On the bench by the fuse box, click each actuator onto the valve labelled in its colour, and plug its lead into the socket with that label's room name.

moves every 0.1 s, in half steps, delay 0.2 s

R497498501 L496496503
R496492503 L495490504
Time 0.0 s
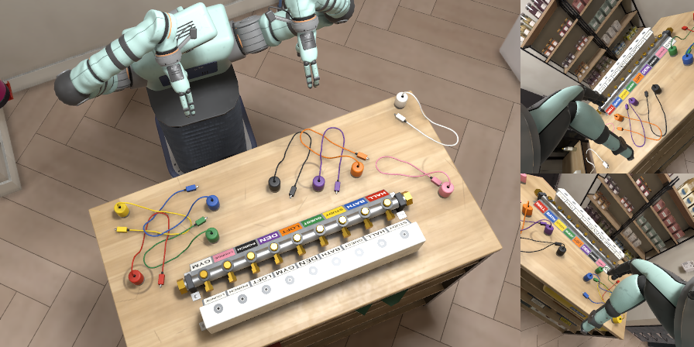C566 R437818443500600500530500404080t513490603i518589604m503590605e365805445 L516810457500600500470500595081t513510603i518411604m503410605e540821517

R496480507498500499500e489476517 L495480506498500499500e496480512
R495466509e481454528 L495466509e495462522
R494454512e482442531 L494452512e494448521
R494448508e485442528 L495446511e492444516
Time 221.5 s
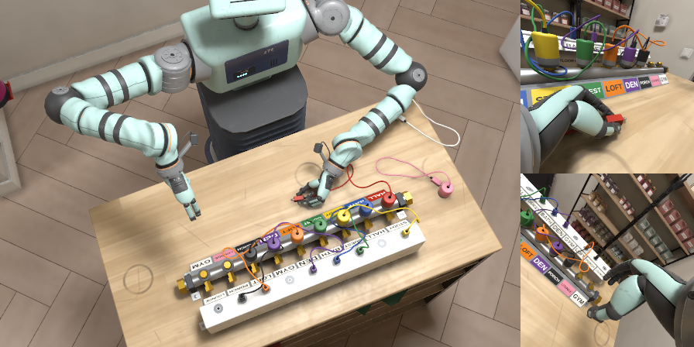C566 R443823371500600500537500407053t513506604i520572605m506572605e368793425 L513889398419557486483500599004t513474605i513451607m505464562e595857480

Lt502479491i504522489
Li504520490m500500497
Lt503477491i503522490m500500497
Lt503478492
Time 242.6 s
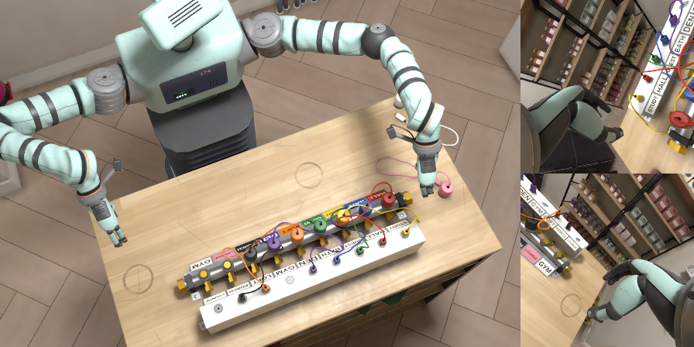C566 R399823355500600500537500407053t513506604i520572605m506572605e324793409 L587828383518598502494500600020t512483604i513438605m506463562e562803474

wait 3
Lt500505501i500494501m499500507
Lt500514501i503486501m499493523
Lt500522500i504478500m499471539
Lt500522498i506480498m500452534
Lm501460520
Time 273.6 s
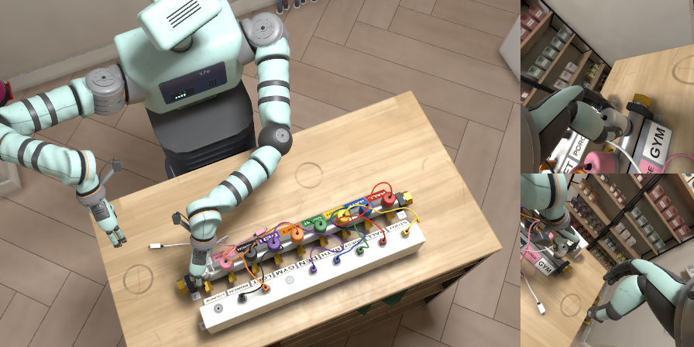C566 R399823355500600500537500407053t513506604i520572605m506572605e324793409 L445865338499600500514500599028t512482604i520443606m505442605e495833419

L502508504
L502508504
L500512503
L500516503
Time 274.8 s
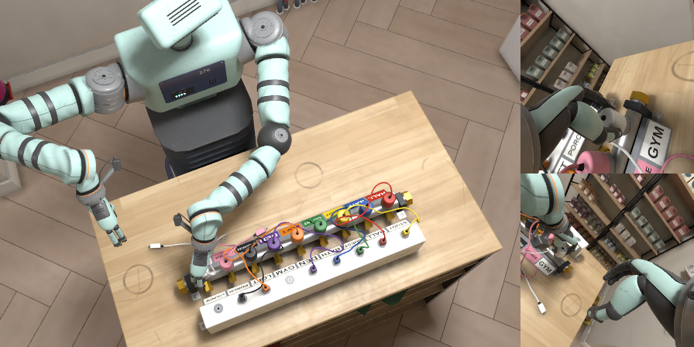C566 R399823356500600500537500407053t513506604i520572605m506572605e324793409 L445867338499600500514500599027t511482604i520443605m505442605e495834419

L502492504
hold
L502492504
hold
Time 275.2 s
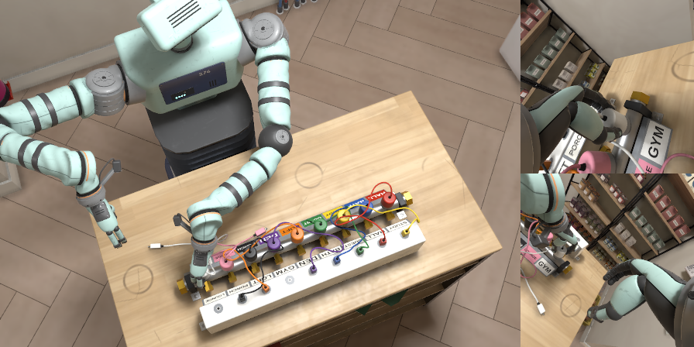C566 R399823355500600500537500407053t513506604i520572605m506572605e324793409 L445866338499600500514500599027t511483604i520443605m505442605e495834419

hold
L502496504t502485497i499507499m500507498
Lt500499500i500500501m500501500
L502498504t500501500i500499500m500499500
Lt500501500i500499500m500499500
Lt500502499i500498499m500498499
L502496504t500502500i500497500m500497500
L500488503t501507500i499490500m500491500
L500478503t501509500i499487500m500489500
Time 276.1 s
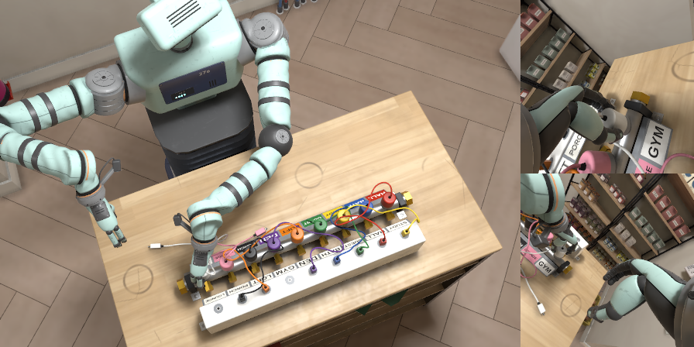C566 R399823355500600500537500407053t513506604i520572605m506572605e324793409 L445866338499600500514500599033t511485604i521441605m505439605e495834419

L502464504t501507500i500490499
L502448504
L502440504t501501500i500499500
L502438504
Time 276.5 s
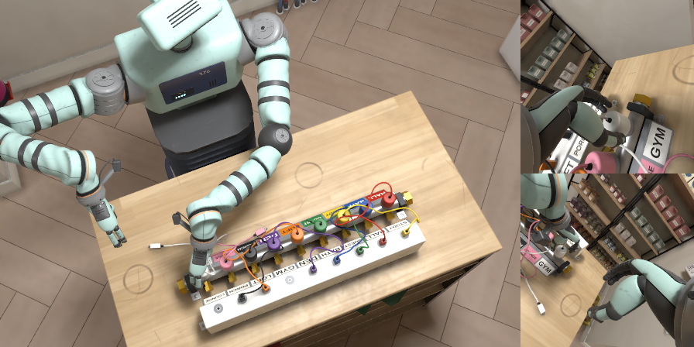C566 R399823355500600500537500407053t513506604i520572605m506572605e324793409 L445861338499600500514500599052t512493604i520429605m505428605e495830418

L502450504
L502464504
L502480504
hold
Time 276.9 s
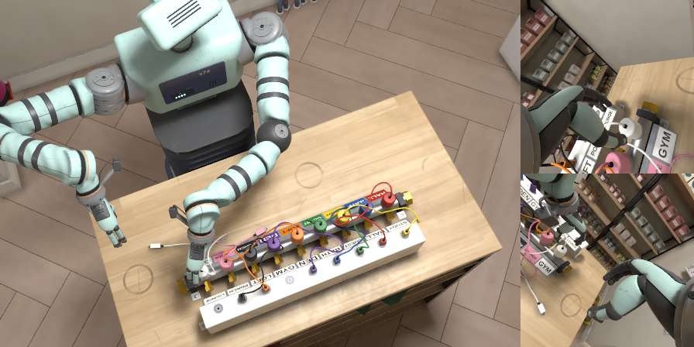C566 R399823355500600500537500407053t513506604i520572605m506572605e324793409 L445850338499600500514500599054t513494604i520428605m505428605e494824418

hold
hold
Lt500501500i499497500m500505499
Lt500507501i497492501m499518491
Lt500512500i495487499m499530476
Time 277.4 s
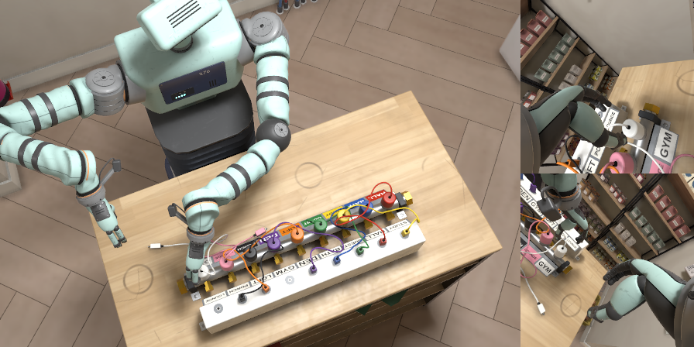C566 R399823355500600500537500407053t513506604i520572605m506572605e324793409 L445848338499600500514500599054t513494604i520428605m505429605e494824418

Lt500514499i495487498m500529467
Li496491498m500517468
Lt500506499i498495499m500505482
Li498499499m501502494
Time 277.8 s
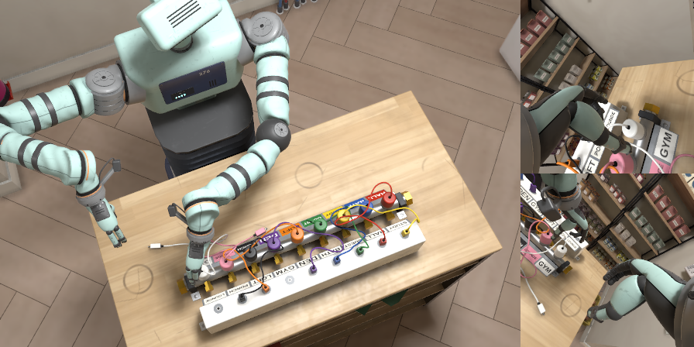C566 R399823355500600500537500407053t513506604i520572605m506572605e324793409 L445848338499600500514500599058t513507604i515414605m504460577e494824418

Li499500500m501501496
Le501490498
L500496503e508470499
L500496503500502500500e513448500
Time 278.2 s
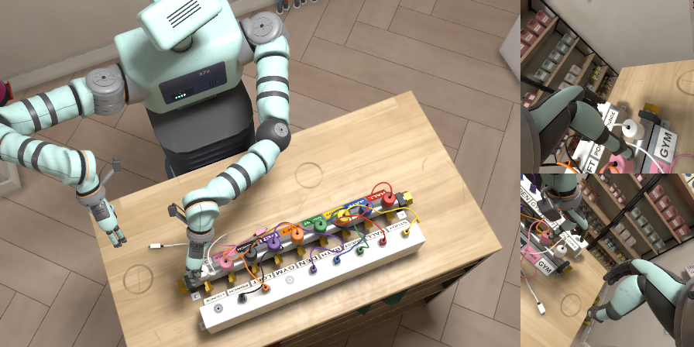C566 R399823355500600500537500407053t513506604i520572605m506572605e324793409 L445849338499600500514500599060t513511603i513412604m505464563e495823418

Le512438502
Le506436505
Le498440506
Le488438508
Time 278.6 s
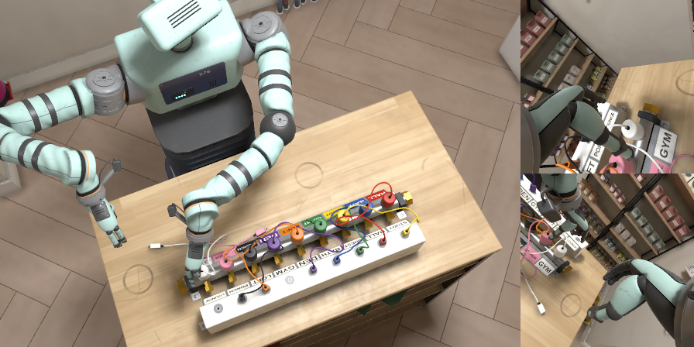C566 R399823355500600500537500407053t513506604i520572605m506572605e324793409 L445849338499600500515500599061t513511603i513411604m506464562e497811418

Le481442510
Le477446512
Re503500497 L502498504e471454512
Le465462510
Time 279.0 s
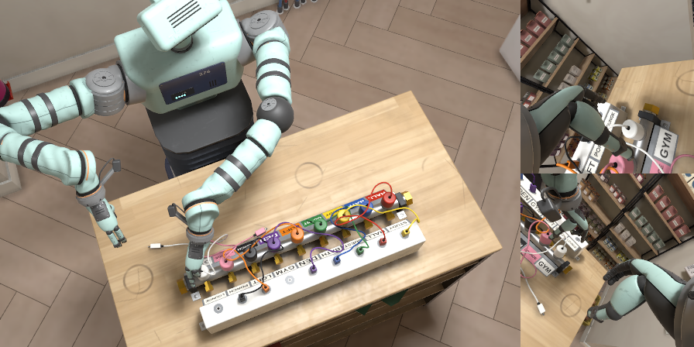C566 R399823355500600500537500407053t513506604i520572605m506572605e324793409 L445848338499600500515500599061t513511603i513411604m506464562e496800420

Le467468511
hold
L502496504
hold
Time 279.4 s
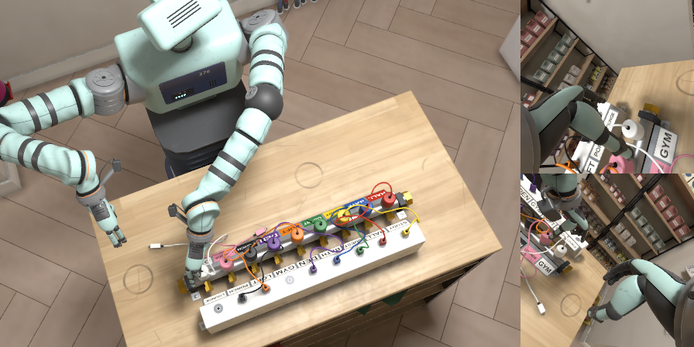C566 R399823355501600500537500407053t513506604i520572605m506572605e324793409 L445848338499600500515500599061t513511603i513411604m506464562e489790423

hold
hold
Le504512495
Le516524493
Le523536488
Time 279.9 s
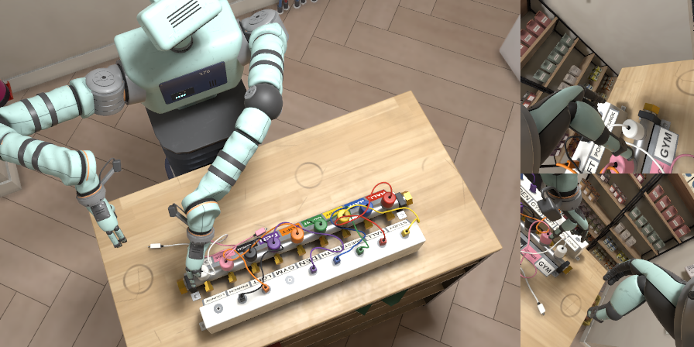C566 R399823355500600500537500407053t513506604i520572605m506572605e324793409 L445848338499600500515500599061t513511603i513411604m506464562e490790423

Re501500498 Le524544487
Le523550488
L499494507t500492501i500503501e515542489
L486488520500498500500t500487501i500508501e507522495
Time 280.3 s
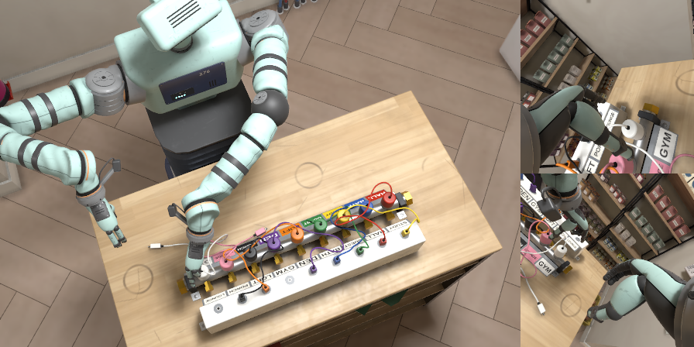C566 R399823355500600500537500407053t513506604i520572605m506572605e324793409 L445848338499600500515500599061t513511603i513411604m506464562e495799420

L470484532500498503500t500485501i500511501e502498501
L455494544501496511500t500487500i500512500e503492503
L449512551502494520500t500494500i500513500
L451532552504492532500t500494500i500506500
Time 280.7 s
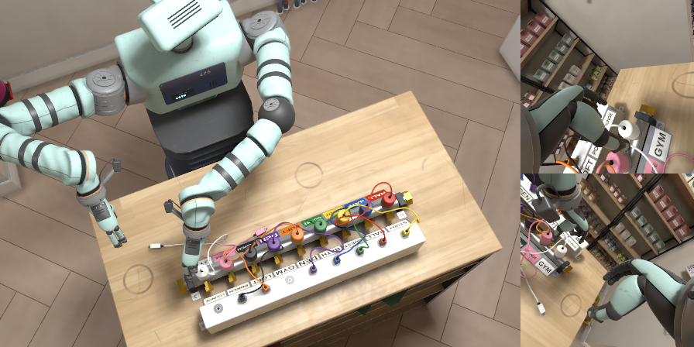C566 R399823355500600500537500407053t513506604i520572605m506572605e324793409 L441847343497600501514500599043t513497604i513421605m506464562e497800420

L454550548505490544500t500496500i500506500
L458560543503488549500t500494500i500504500
L461564540503488552500t501486498i501513499m500500498
L461568540502488554500t500498500i500503500m500499500
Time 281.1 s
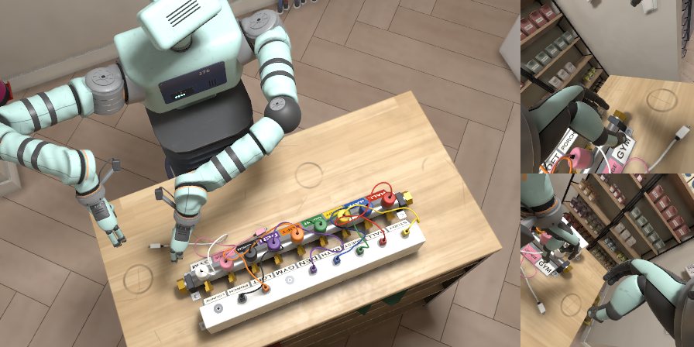C566 R399823355500600500537500407053t513506604i520572605m506572605e324793409 L429855353471596501507501600030t513490604i513431605m506464562e504805420

L463572537500490550500t500503500i500498500m500500501
L466570531501492540500
L471566525500494528500
L480552517499496517500
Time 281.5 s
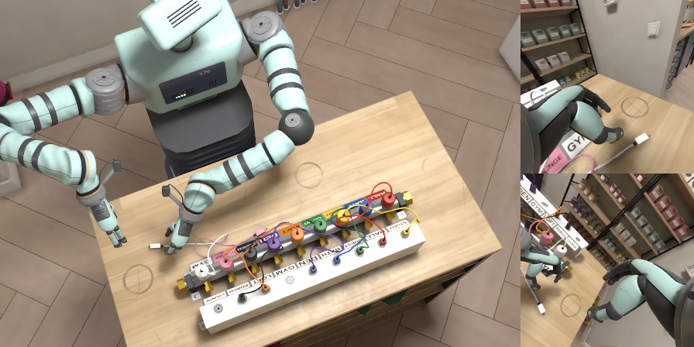C566 R399823355500600500537500407053t513506604i520572605m506572605e324793409 L419871360438578499498500600025t513486604i513435605m506463562e510826420

L489536509499498507500
L494520508
L498508506
L500502503
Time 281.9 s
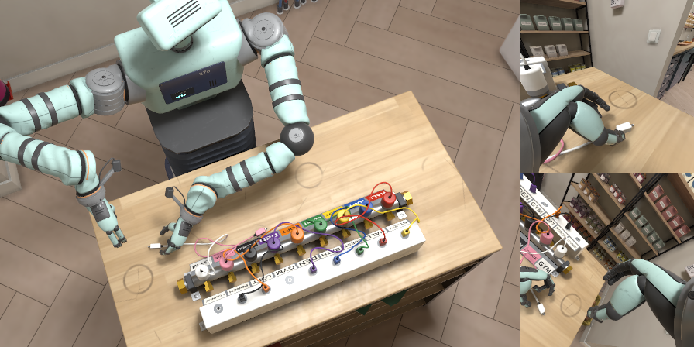C566 R399823355500600500537500407053t513506604i520572605m506572605e324793409 L414881363430571497496500600028t513488604i513433605m506464563e509838422

hold
hold
L500498503t500499500
L495504503t500495500i500505500
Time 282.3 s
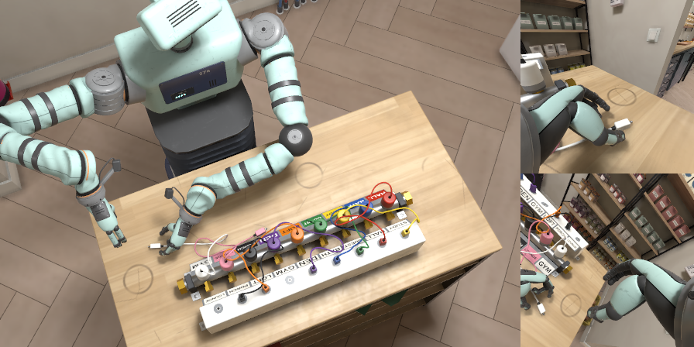C566 R399823355500600500537500407053t513506604i520572605m506572605e324793409 L414882363430571497496500600028t513489604i513433605m506464563e509839422

L487514502
L483520501t500495500
L483522501500498500500t500496500i500504500
L487518502t500496500i500504500
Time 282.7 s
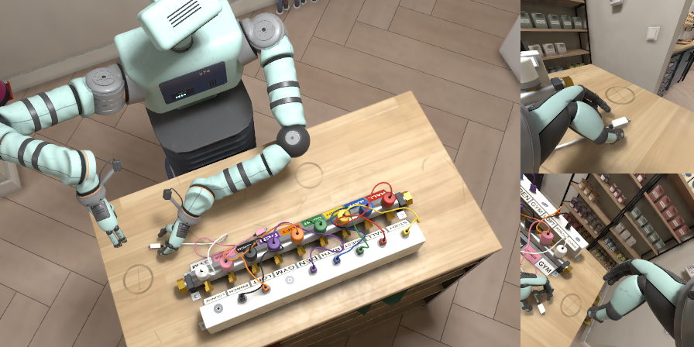C566 R399823355500600500537500407053t513506604i520572605m506572605e324793409 L412885363430571497496500600022t513485604i513437605m506464563e507840422

L492510504i500504500
L495504503t500496500i500504500
Li500504500
Lt500496500i500504500
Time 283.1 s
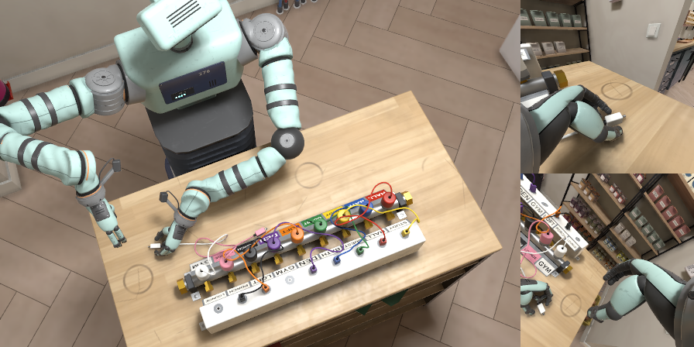C566 R399823355500600500537500407053t513506604i520572605m506572605e324793409 L409889363430571497495500600016t513481604i513441605m506464563e504844423

Lt500496500i500504500
Lt500496500i500504500
Lt500496500i500504500
Lt500496500i500504500
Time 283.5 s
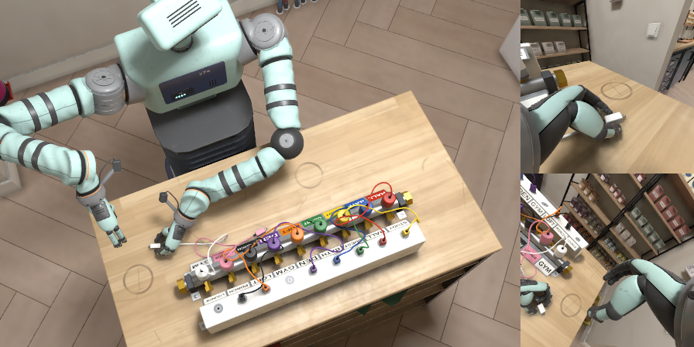C566 R399823355500600500537500407053t513506604i520572605m506572605e324793409 L409889363430571497495500600009t513476604i513446605m506464563e503844423

Lt499496500i500504500
Lt499496500i500505500
Lt500494498i501506498m500500499
Lt501487495i502513494m500500497
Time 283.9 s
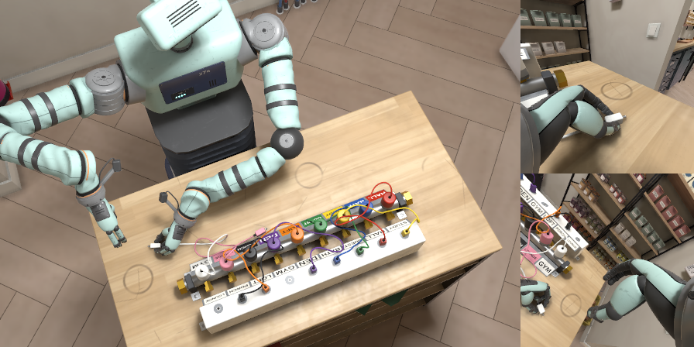C566 R399823355500600500537500407053t513506604i520572605m506572605e324793409 L409889363430571497495500600004t513473605i513450606m506464563e503844423

Lt502481492i503519491
Li503518492m500500497
Lt503481493m500500497
Li493516492
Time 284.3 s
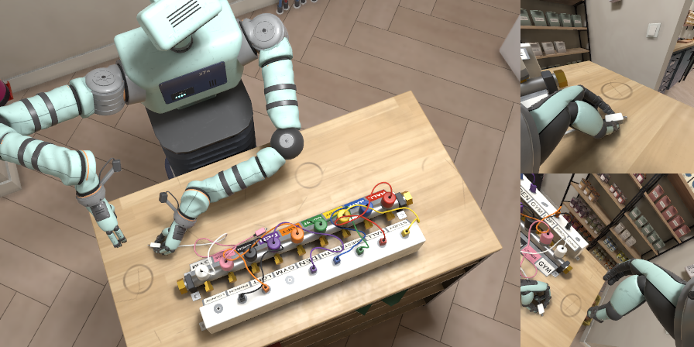C566 R399823355500600500537500407053t513506604i520572605m506572605e324793409 L409889363430571497495500600000t512471604i521452605m506464560e503844423

Lt505484494i492512494m500500497
Lt505484494i493514494
Li497518492m500500497
hold
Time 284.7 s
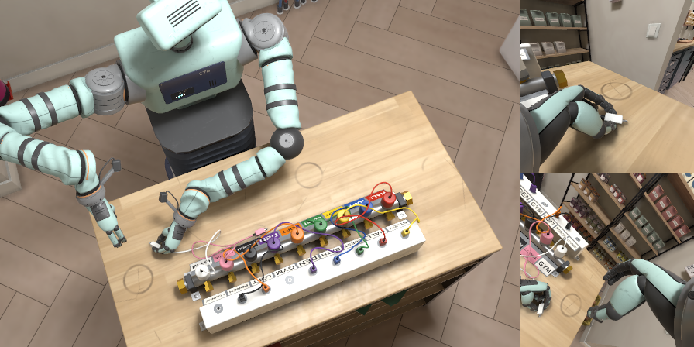C566 R399823355500600500537500407053t513506604i520572605m506572605e324793409 L409889363430571497495500600000t509469603i519451605m506463556e503844423

hold
Li503520491m500499498
hold
Lt503486495i502516494
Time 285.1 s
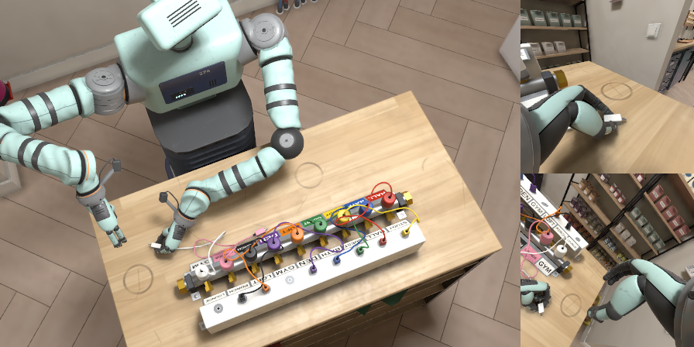C566 R399823355500600500537500407053t513506604i520572605m506572605e324793409 L409889363430571497495500600001t510470603i513450605m506463554e503844423

Lt501495499i499505498m500501501
Lt500501500i499499500
Lt500501500i500499500
Lt500502500i500499500
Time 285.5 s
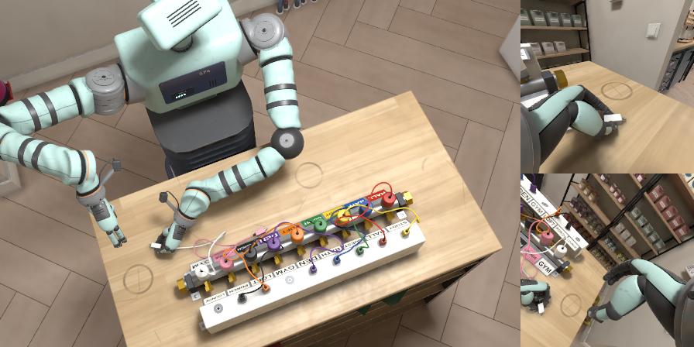C566 R399823355500600500537500407053t513506604i520572605m506572605e324793409 L409889363430571497495500600002t510471604i513449606m506463554e503844423

Lt500503500i500499500
Lt500506500i500495499m500500501
Lt501514500i499488499m500500502
Lt502521500i499485499m500500505
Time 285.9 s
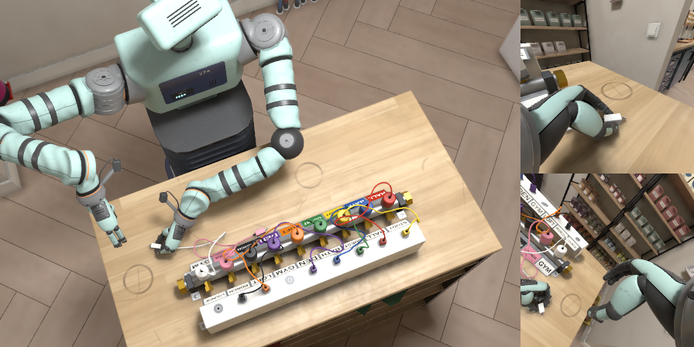C566 R399823355500600500537500407053t513506604i520572605m506572605e324793409 L409889363430571497495500600006t510473604i513446606m506464554e503844423

Lt503520500i500489500m500500505
Lt502508500m500500505
Lt500499500m500500504
hold
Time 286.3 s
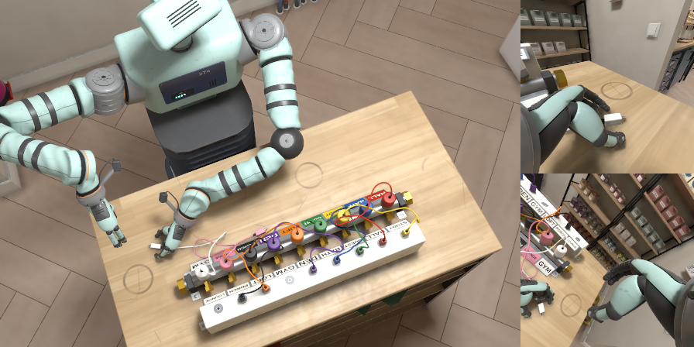C566 R399823355500600500537500407053t513506604i520572605m506572605e324793409 L409889363430571497495500600032t513493604i513433605m506464559e503844423

hold
hold
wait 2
L505492504e504490495
L510486503e508486496
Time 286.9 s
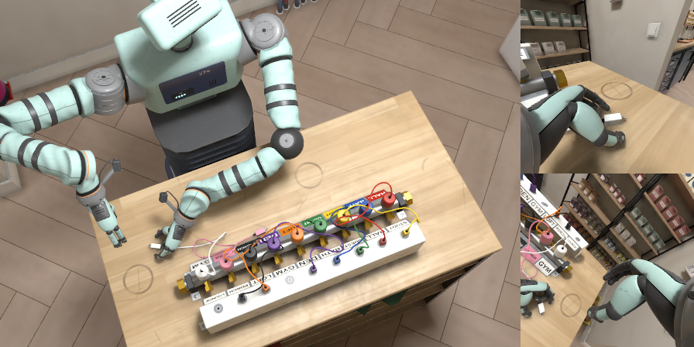C566 R399823355500600500537500407053t513506604i520572605m506572605e324793409 L409889363430571497495500600029t512490604i513432605m506464562e503844423

L513482503e513486498
L515478504
L515478504
L515478504
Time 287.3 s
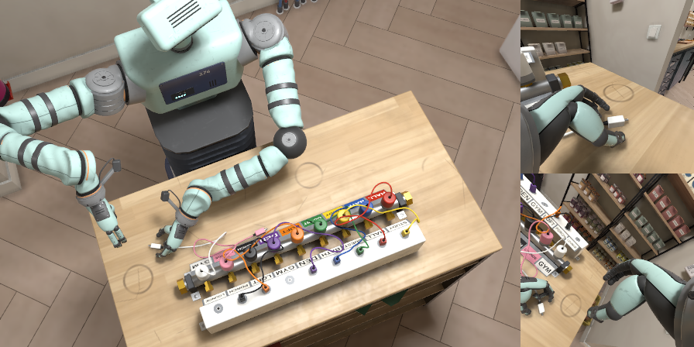C566 R399823355500600500537500407053t513506604i520572605m506572605e324793409 L412886363430571497495500600029t512490604i513432605m506464562e506842422

L513482503
L509486502
L506490502
hold
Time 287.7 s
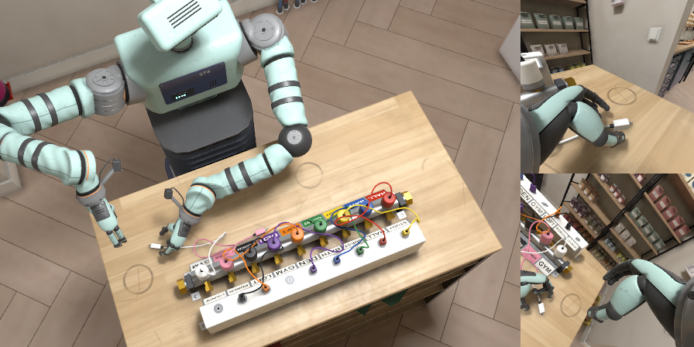C566 R399823355500600500537500407053t513506604i520572605m506572605e324793409 L414883363430571497495500600029t512490604i513432605m506464562e508840422

hold
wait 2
L494506500500512500500t501494500i500505500
L488516498499524502500
L484520497499524502500i500505500
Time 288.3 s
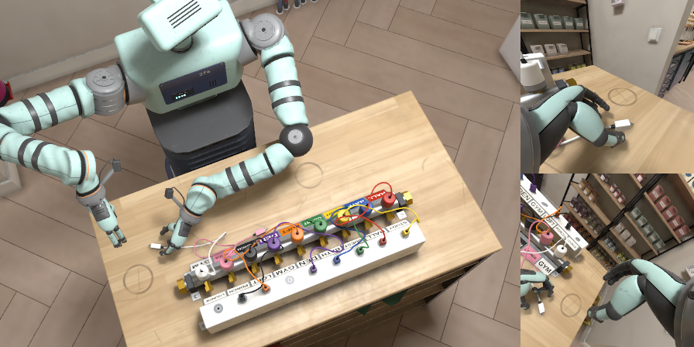C566 R399823355500600500537500407053t513506604i520572605m506572605e324793409 L414882363430571498496500600029t512490604i513432605m506464562e508838422

L483520499499520502500t500496500i500505500
L486518501499514502500i500505500
L489512504t500497500i500504500
L496504505t500497500i500504500
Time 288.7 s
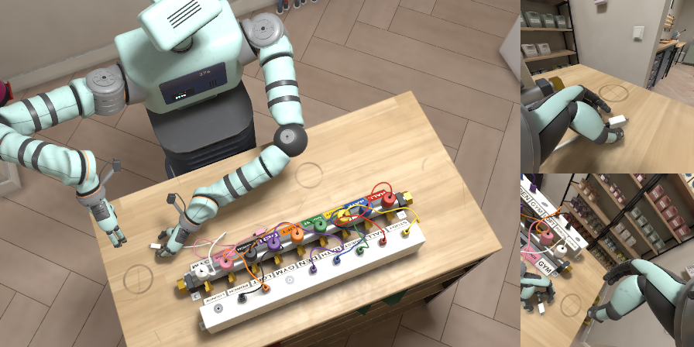C566 R399823355500600500537500407053t513506604i520572605m506572605e324793409 L410887363430571509513501599020t513483604i513439605m506464562e503835420

Lt500497500i500504500
Lt500497500i500504500
Lt500497500i500504500
Lt500497500i500504500
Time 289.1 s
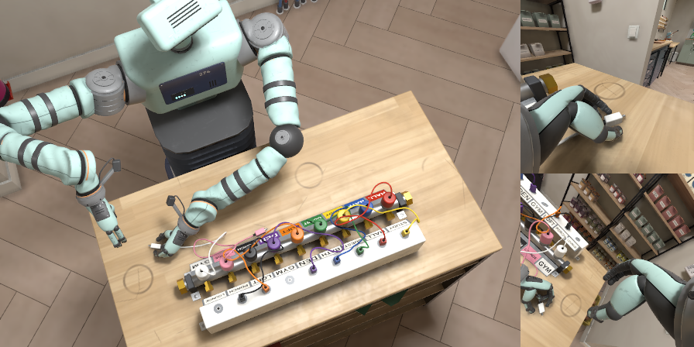C566 R399823355500600500537500407053t513506604i520572605m506572605e324793409 L409889363430571510514501599015t513481604i513443605m506464562e503835420

Lt500497500i500505500
Lt499497500i500505500
Lt499497500i500505500
Lt500496500i501505500
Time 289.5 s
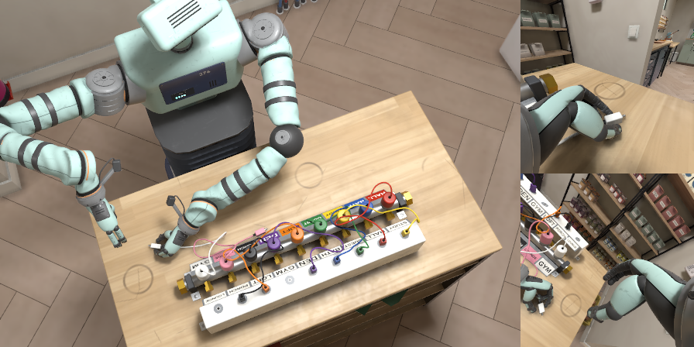C566 R399823355500600500537500407053t513506604i520572605m506572605e324793409 L409889363430571510514501599008t513477604i513449605m506464562e503835420

Li501505500
Li501504498
Lt501490497i502511495m500500498
Lt502482494i503518492m500500497
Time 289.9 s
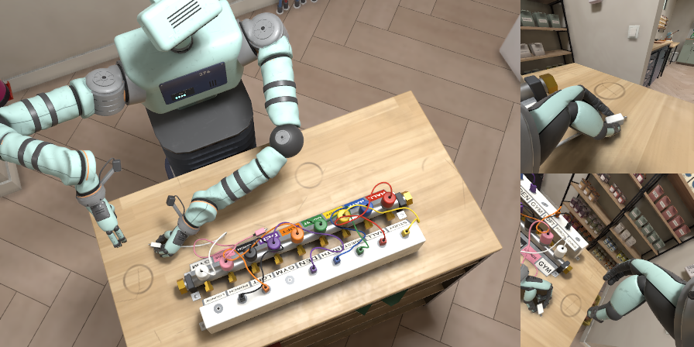C566 R399823355500600500537500407053t513506604i520572605m506572605e324793409 L409889363430571510514501599005t513475605i514452606m506464562e503835420

Lt502480493i503518492
Lt502480493i503519492m500500497
Lm500500497
L502494504
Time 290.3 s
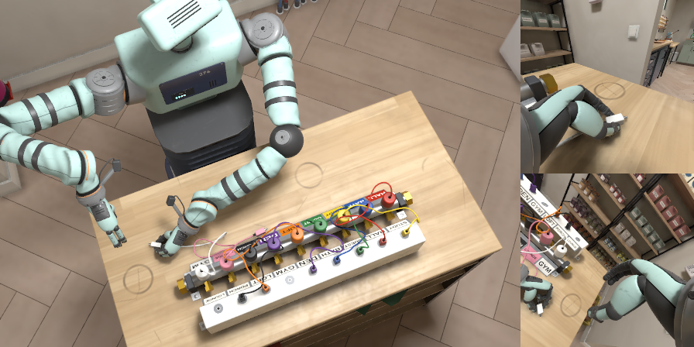C566 R399823355500600500537500407053t513506604i520572605m506572605e324793409 L409889363430571510514501599003t513474604i514454605m506464560e503835420

L504484508498504493500m500500497
L505472512497510485500e486430488
L509460523495516478500e486400488
L514452533492522472500m500500498e488390495
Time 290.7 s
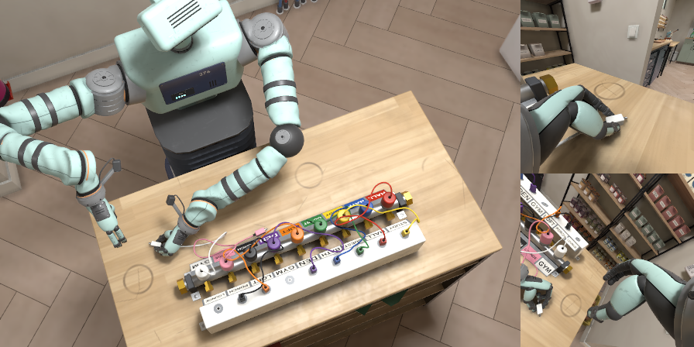C566 R399823355500600500537500407053t513506604i520572605m506572605e324793409 L410887363433573511516501599003t512474604i514454605m506464556e502829419

L519450545489526467500e485384503
L527448554486528464500e487380512
L535450561485530462500t503480492m500499499
L542452565482530459500
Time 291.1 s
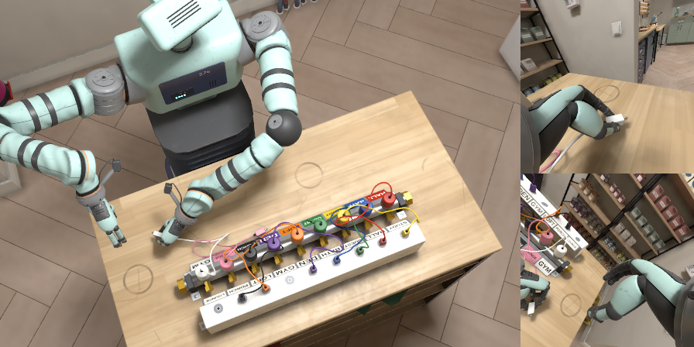C566 R399823355500600500537500407053t513506604i520572605m506572605e324793409 L414878371452587514533503594003t512474604i514454605m506464554e501805419

L549452560479532459500
L554454554475532461500
L561452546474532462500
L567452538473532464500
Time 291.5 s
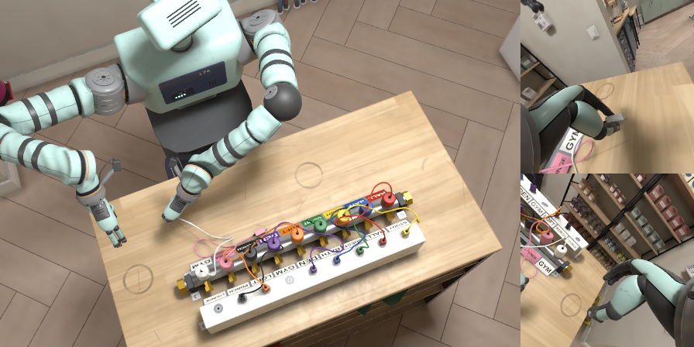C566 R399823355500600500537500407053t513506604i520572605m506572605e324793409 L424868382482598507554504584003t512473604i514453606m506463553e502784426

L568452531472532466500
L570452525467532467500
L573452519465532470500
L573454512464532472500
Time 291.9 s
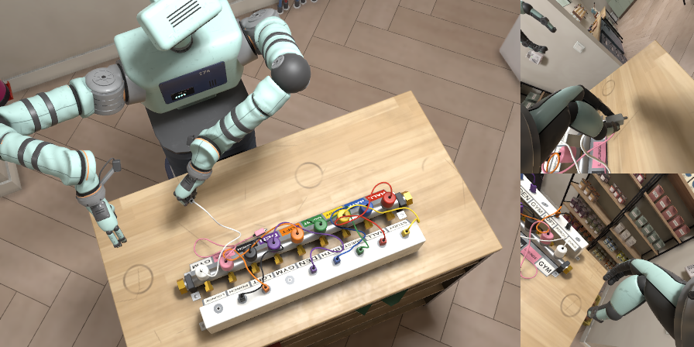C566 R399823355500600500537500407053t513506604i520572605m506572605e324793409 L437859388505599490571504570003t512473604i514453606m506463553e506773434

L574454505464532475500t504481493i503519491m500499499
L574454497462532476500
L573454488461530481500
L572456480466526484500
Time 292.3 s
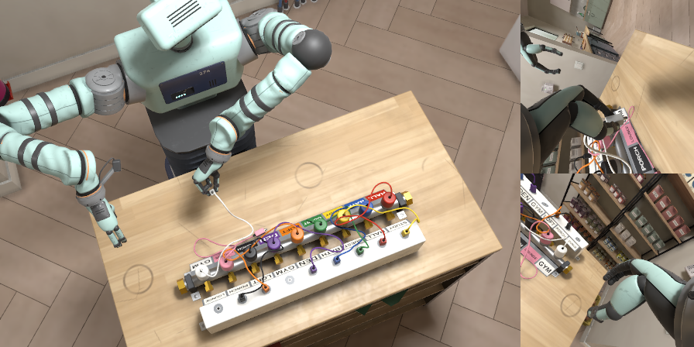C566 R399823355501600500537500407053t513506604i520572605m506572605e324793409 L456848389519588456588504547003t513474604i514453606m506462553e523767448

L571456468473520488500
L569456459480514493500
L565458448488506495500
L564462439
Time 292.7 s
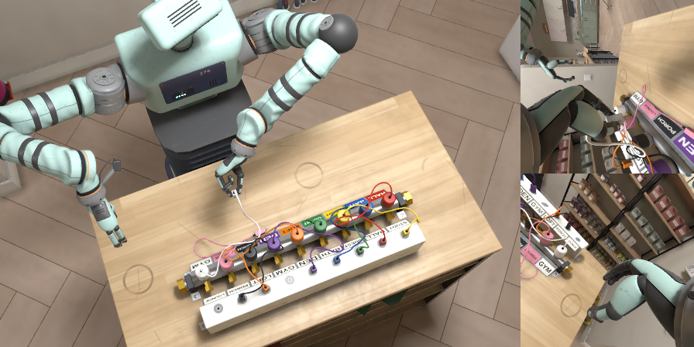C566 R399823355500600500537500407053t513506604i520572605m506572605e324793409 L469839383518574435595504530004t513474604i514453606m506462552e534768456

L562470432
L559482427
L553500425
L549516423
